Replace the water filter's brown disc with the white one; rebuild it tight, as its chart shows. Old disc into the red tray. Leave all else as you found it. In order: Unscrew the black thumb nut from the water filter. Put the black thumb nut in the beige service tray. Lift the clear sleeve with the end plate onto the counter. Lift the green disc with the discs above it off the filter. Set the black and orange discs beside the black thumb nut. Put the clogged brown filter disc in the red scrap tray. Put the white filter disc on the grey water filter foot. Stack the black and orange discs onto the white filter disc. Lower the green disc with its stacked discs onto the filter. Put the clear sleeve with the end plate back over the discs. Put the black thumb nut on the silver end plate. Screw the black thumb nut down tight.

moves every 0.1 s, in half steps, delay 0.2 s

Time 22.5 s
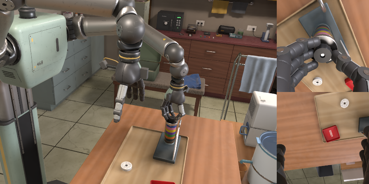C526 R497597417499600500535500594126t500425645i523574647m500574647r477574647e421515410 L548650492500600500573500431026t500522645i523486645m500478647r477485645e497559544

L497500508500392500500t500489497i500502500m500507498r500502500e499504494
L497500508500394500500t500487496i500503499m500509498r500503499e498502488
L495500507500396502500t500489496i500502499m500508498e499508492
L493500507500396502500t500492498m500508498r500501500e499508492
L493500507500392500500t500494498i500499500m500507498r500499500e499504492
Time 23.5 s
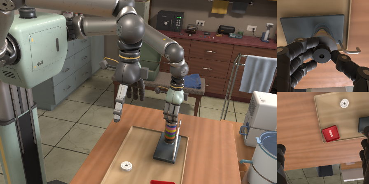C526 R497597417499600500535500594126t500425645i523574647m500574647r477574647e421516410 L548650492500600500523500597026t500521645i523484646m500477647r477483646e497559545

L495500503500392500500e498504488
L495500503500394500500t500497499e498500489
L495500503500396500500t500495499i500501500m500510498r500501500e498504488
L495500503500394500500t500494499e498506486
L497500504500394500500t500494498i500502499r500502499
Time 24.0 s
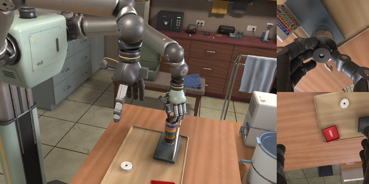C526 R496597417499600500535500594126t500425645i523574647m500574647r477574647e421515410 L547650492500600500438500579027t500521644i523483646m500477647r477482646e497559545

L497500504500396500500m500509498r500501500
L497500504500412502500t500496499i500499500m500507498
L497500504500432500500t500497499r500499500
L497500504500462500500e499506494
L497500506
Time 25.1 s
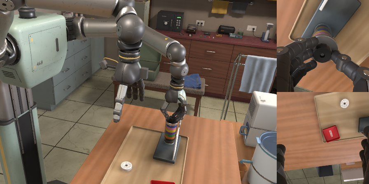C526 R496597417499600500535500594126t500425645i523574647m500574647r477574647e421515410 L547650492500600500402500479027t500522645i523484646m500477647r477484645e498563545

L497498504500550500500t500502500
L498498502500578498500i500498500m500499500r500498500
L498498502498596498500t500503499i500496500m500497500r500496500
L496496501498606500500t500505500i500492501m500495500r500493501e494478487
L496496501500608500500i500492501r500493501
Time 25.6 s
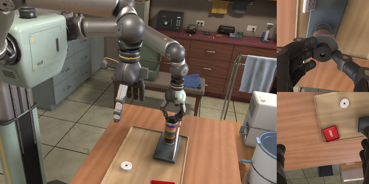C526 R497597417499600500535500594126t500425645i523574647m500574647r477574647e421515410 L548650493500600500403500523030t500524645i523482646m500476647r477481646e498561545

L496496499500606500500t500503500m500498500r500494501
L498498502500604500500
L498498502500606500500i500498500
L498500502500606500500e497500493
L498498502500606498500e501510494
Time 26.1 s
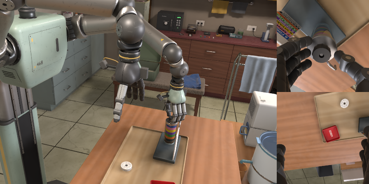C526 R496597417499600500535500594126t500425645i523574647m500574647r477574647e421515410 L547650493500600500467500594039t500529645i523474647m500472647r477473647e496555544

L497500504500604500500
L497498504500606500500m500501499e499506492
L496498501500606500500
L496500501500606500500e499508492
L498498502500604498500e501510494
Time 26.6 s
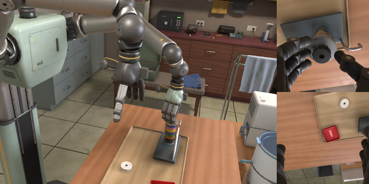C526 R497597417499600500535500594126t500425645i523574647m500574647r477574647e421515410 L547650493500600500562500578038t500529645i523473647m500473647r477473647e496554543

L497500504500604500500
L498498502500604500500e498504489
L496496501500606500500e499506494
L496500501500604500500e501510496
L498498502500606500500e499508492
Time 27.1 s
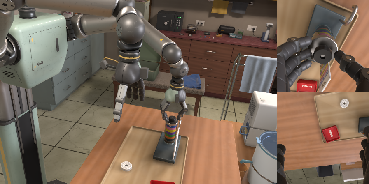C526 R497597417499600500535500594126t500425645i523574647m500574647r477574647e421516410 L547650493500600500598500481038t500529645i523473647m500473646r477473647e496554543

L497500504500606500500e499506492
L498498502500606498500e499504492
L498498502500606498500e499506492
L496498501500604500500e499508492
L498498502500606500500e499506494
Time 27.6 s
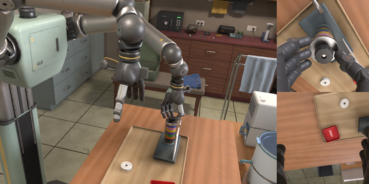C526 R497597417499600500535500594126t500425645i523574647m500574647r477574647e421515410 L547650492500600500546500411038t500529645i523473647m500473646r477473647e496554543

L498498502500604500500e499508492
L497498504500606500500e499506492
L498498502500606500500
L498498502500604500500
L496498501500590500500
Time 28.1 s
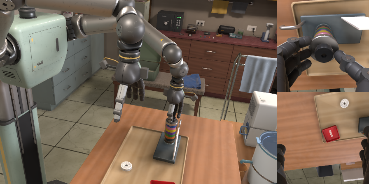C526 R497597417499600500535500594126t500425645i523574647m500574647r477574647e421515410 L547650493500600500451500413038t500529645i523473647m500473646r477473647e496554543

L496498501500568500500
L498498502500536500500
L498498502498514500500
hold
hold
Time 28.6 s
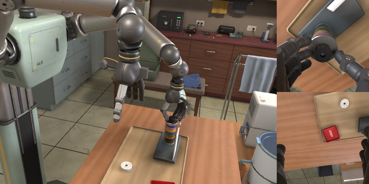C526 R496597417499600500535500594126t500425645i523574647m500574647r477574647e421515410 L547650492500600500409500458038t500529645i523473647m500473646r477473647e494549541

Lt500498500i500502500m500501500r500502500
L497500504t500495500i500505500m500504500r500505500
Lr500505500
L498500502500496498500t500495500i500505500m500504500r500505500
L498498502500474500500t500496500i500504500m500504500r500504500
L495498503500450500500t500499500i500500499m500499500r500501500
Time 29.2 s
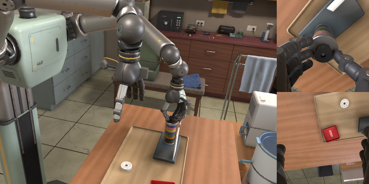C526 R497597417499600500535500594126t500425645i523574647m500574647r477574647e421515410 L547651493500600500409500458031t500525645i523477647m500476646r477477647e494549542

L498498502500422500500t500492497i500502499m500502499r500503499
L500500502500402500500t500484494i500506498m500507498r500507498
L498500502500396500500t500478491i500510497m500510497r500510496
L499498504500394500500m500510497r500508497
L501498508500394500500i500506499m500513497r500506499
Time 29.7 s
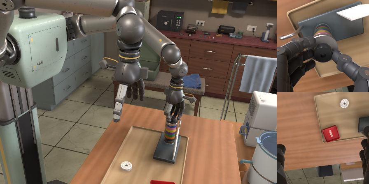C526 R496597417499600500535500594126t500425645i523574647m500574647r477574647e421515410 L547651492500600500445500417026t500522644i523481645m500478646r477482646e496553543

L500498510500394500500t500484494i500502500m500513497r500502500
L498498512500392500500t500487496i500500501m500512498r500499501e503518496
L498498512500394502500t500490497i500498501m500509498r500497501e499506492
L498498512500392500500t500492497i500496501m500507498r500496501e499506492
L496500510502392500500t500494498i500496501m500505499r500495501e499508494
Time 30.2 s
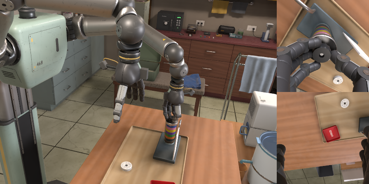C526 R497597417499600500535500594126t500425645i523574647m500574647r477574647e421515410 L547650491500600500549500413025t500521644i523488644m500478646r477490644e497559544

L496500510500394500500t500495498i500496501m500504499r500495501e499506492
L496500510500394500500i500497501e499502494
L496500510500394500500t500492498i500499501m500505499r500499501e498502488
L494500509502394502500t500489497i500501500m500506499r500502500e498506489
L494500509500392502500t500488496i500503499m500507498e500508490
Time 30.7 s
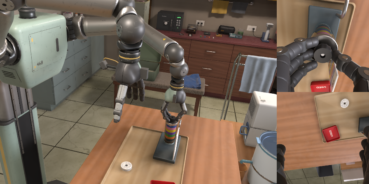C526 R497597417499600500535500594126t500425645i523574647m500574647r477574647e421515410 L548650492500600500600500495027t500522645i523483645m500478646r477484645e497558545

L493500507500394500500m500508498r500503499e500508490
L493500507500396500500t500491497i500501500m500507498r500501500e499506492
L491500507500394502500t500494498i500499500m500506498r500499500e498502488
L491500505500392502500t500495499i500498501m500506499r500498501e498502489
L491500503502392500500t500497499m500506499e499512492
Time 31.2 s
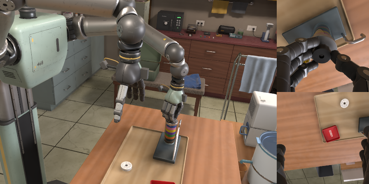C526 R497597417499600500535500594126t500425645i523574647m500574647r477574647e421515410 L548650492500600500565500576026t500520644i523485645m500477647r477486645e497559545

L493498503500394500500m500507499e500510490
L493500503500396502500t500498499i500499500m500506498r500499500e498502489
L493500503500396502500t500498500i500499500m500506499e498504488
L496500501500392500500r500499500e498506486
L496500501500394500500m500508498e498504488
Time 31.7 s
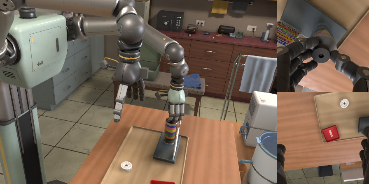C526 R497597418499600500535500594126t500425645i523574647m500574647r477574647e421516410 L548650493500600500471500596027t500520644i523484646m500476647r477484646e497559545

L496498501500394500500t500497499
L496500501500392500500m500506499e499508492
L497500504500396500500m500505499
L497498504500414500500m500506499
L497500504500430500500
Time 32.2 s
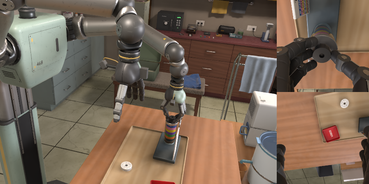C526 R497597417499600500535500594126t500425645i523574647m500574647r477574647e421515410 L547650492500600500401500517027t500521645i523483646m500477647r477483646e497560545

L497500504500460500500t500496499
Lt500495499
hold
hold
L497498504t500498499m500503499
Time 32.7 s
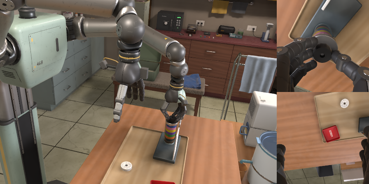C526 R496597417499600500535500594126t500425645i523574647m500574647r477574647e421515410 L547650492500600500403500475027t500522645i523483646m500477647r477483646e498562545

L497496504500504500500t500501500m500501500
L497498504500524500500i500499500m500499500
L497498504500550500500r500499500
L497498504500578500500t500501500i500498500m500498500r500498500e494480489
L497496504500598500500i500498500r500497500
L498496502500604500500t500505500i500494500m500495500r500494500
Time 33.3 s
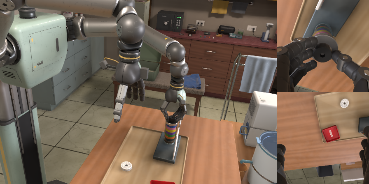C526 R497597417499600500535500594126t500425645i523574647m500574647r477574647e421515410 L547650493500600500400500501029t500523645i523482646m500476647r477483646e497559545

L498498502498606500500t500506500i500492501m500495500r500492501
L498498502498608498500r500493501
L497498504500606498500m500499500
L497498504500608500500t500501500i500498500m500501500r500497500e496498485
L498498502500604500500
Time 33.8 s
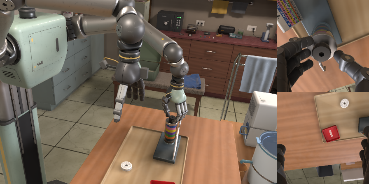C526 R497597417499600500535500594126t500425645i523574647m500574647r477574647e421515410 L548650493500600500447500585040t500529645i523474647m500471647r477475646e496553544

L498500502500608500500i500499500e499508492
L496498501500608500500e501512492
L496500501500604500500e501512494
L498500502500604498500e499506492
L497498504500608498500e498502488
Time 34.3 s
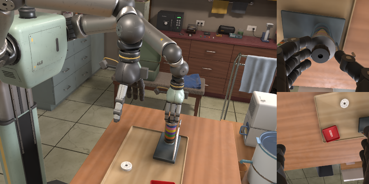C526 R497597417499600500535500594126t500425645i523574647m500574647r477574647e421515410 L548650493500600500534500594040t500529645i523473647m500472647r477473646e496553544

L498496502500608500500e499508492
L496498501500606500500
L498500502500606500500e499508492
L498498502500606500500e499510492
L497500504500606500500e499506492
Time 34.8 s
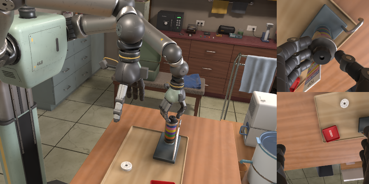C526 R497596417499600500535500594126t500425645i523574647m500574647r477574647e421515410 L548650493500600500598500522039t500529645i523473647m500472647r477473646e496553544

L498498502500608498500e498500489
L496498501500606498500e499506492
L496498501500606500500e500510490
L497498504500606500500e501512492
L498498502500606500500
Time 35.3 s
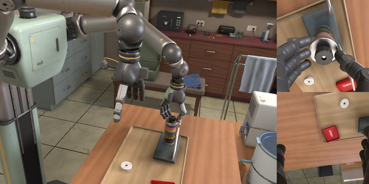C526 R497597417499600500535500594126t500425645i523574647m500574647r477574647e421516410 L548650493500600500571500429039t500529645i523473647m500472647r477472646e496553544

L498500502500608500500e497502491
L496498501500608498500e499504492
L495498503500608500500e501510494
L498498502500608500500
L498500502500604500500
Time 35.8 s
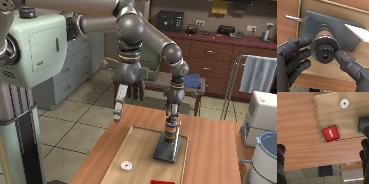C526 R497597417499600500535500594126t500425645i523574647m500574647r477574647e421515410 L548650493500600500478500402039t500529645i523473647m500472647r477472646e496553544

L496498501500588500500
L498496502500568500500
L498498502500536500500
L498498502498512500500
hold
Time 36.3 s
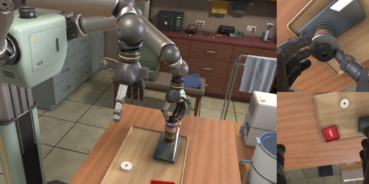C526 R496597417499600500535500594126t500425645i523574647m500574647r477574647e421515410 L547650493500600501410500457039t500529645i523473647m500472647r477472646e494549542

hold
L496498499t500497500i500502500m500502500r500501500
L496500499t500494500i500505500m500506500r500505500
L496500499
L496500501500496500500t500494500i500505500m500506500r500505500
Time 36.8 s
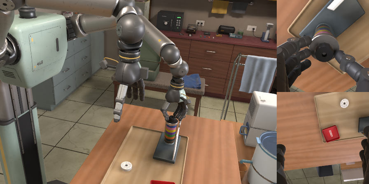C526 R497597417499600500535500594126t500425645i523574647m500574647r477574647e421515410 L548650493500600500409500459039t500529645i523473647m500472647r477473646e494549542

L498498502500476500500i500504500m500504500r500505500
L498498502500450500500t500493498m500503499r500502500
L498498502500422500500t500487495i500505498m500506497r500504498
L497498504500404500500t500486494m500507497r500504498
L499498504500396500500t500485495i500505499m500509498r500505499
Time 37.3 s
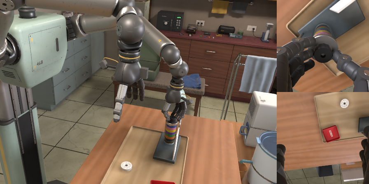C526 R496597417499600500535500594126t500425645i523574647m500574647r477574647e421515410 L547650492500600500418500442028t500524646i523480647m500478647r477479646e495551543

L499498506500392500500i500504499m500510497
L499496506500390500500t500485494m500511497r500503499
L501498508502394500500t500487495m500511497
L498498510502394500500t500489496i500499500m500509498r500499500e501518494
L498498510500394500500t500491497i500498501m500508498e499504494
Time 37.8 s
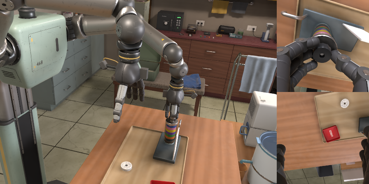C526 R496597417499600500535500594126t500425645i523574647m500574647r477574647e421515410 L547650492500600500511500401026t500521644i523486644m500477647r477485644e497558544

L498498510500394500500t500492497r500497501e499502496
L496498510500392500500e499506492
L496498510500392500500i500499500e500508490
L496498510502392500500t500489497e499506494
L496498510502394500500t500488496i500501500r500501500e497500491
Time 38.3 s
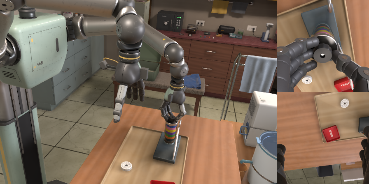C526 R496597417499600500535500594126t500425645i523574647m500574647r477574647e421516410 L547650492500600500590500456026t500522645i523485645m500478647r477483645e497559545

L494498509500394500500t500487496m500508498e499502494
L494498509500392500500t500488496e499504494
L492498509500392502500t500489497e499508492
L493498507500394502500t500491497i500499500m500508498e499508492
L493498507500394500500t500493498i500498500m500507498r500499501e499506492
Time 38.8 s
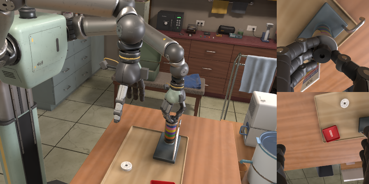C526 R497597417499600500535500594126t500425645i523574647m500574647r477574647e421515410 L548650492500600500585500553026t500521645i523485645m500477647r477484645e497559545

L491498505502394500500t500495498e497502491
L491498505502392502500t500496499i500498501r500498501e496502485
L491498503500394502500m500507498e498504488
L491498503500394500500e499506492
L493498503500392500500t500496499m500508498r500499500e499508492
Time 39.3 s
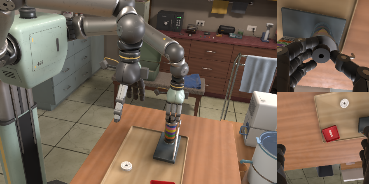C526 R497597417499600500535500594126t500425645i523574647m500574647r477574647e421515410 L548650493500600500510500600027t500521645i523484645m500476647r477483646e497558545

L494498501500394500500t500497499m500507499e498506488
L494498501500396500500i500499500r500499500e498504488
L496498501500392500500e498502489
L496498501500394500500m500508498
L496498501500396500500
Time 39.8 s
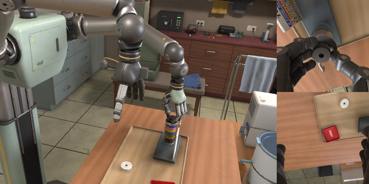C526 R497597418499600500535500594126t500425645i523574647m500574647r477574647e421515410 L547650493500600500421500562027t500521645i523482646m500476647r477481646e497559545

L497500504500410500500
L497498504500432500500t500494499i500501500m500508498r500501500e500514490
L497494504500462500500t500493498
L497490504500486500500t500492498i500502499
L497490504t500493498
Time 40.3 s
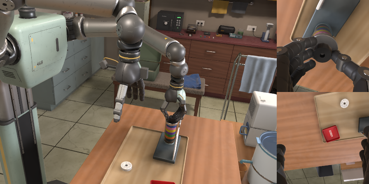C526 R497597417499600500535500594126t500425645i523574647m500574647r477574647e421515410 L547650492500600500402500480027t500522645i523482646m500478647r477481646e498562545

Lt500494498i500500499m500506498
Lt500495498i500499500r500499500
Lt500496499i500498501m500505499
Lt500497499i500499501m500503499
L498498502t500499500i500501500m500501500
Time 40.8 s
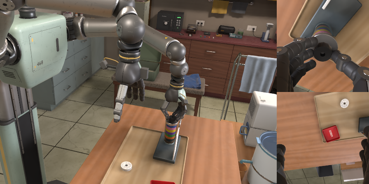C526 R497597417499600500535500594126t500425645i523574647m500574647r477574647e421515410 L547649493500600500403500474027t500523645i523482646m500478647r477481646e498562545

L498502502500504500500t500499500i500501499m500499500
L496502501500526500500t500500499i500500499
L496502501500550500500t500500499i500499500m500498500r500499500
L496500501498576500500t500501500i500498500m500498500e496486487
L496500501500598500500t500504500i500496500m500496500r500497500
